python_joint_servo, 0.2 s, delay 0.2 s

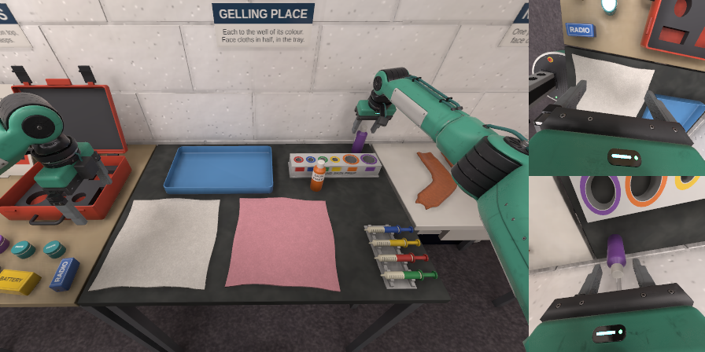R joints 82 25 -75 36 73 -74 10, 872 -357 906, 30 0 -96, -1 100 0, 58. L joints 54 67 -42 116 84 -107 -48, 496 394 966, 0 0 -100, 100 1 0, 110. Torso joints 593. Base. Head 0 44. Camera 138 1 1388, 72 0 -70, 0 -100 0
right.servo_j([1.431, 0.437, -1.306, 0.628, 1.276, -1.288, 0.172])
right.gripper.move(0.058)
left.servo_j([0.937, 1.174, -0.740, 2.017, 1.458, -1.874, -0.833])
left.gripper.move(0.110)
torso.move(0.593)
base.move(0.000, 0.000, 0.000)
head.move(0.001, 0.770)

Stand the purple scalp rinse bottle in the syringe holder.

right.servo_j([1.408, 0.384, -1.294, 0.519, 1.270, -1.234, 0.119])
right.gripper.move(0.055)
head.move(0.002, 0.769)
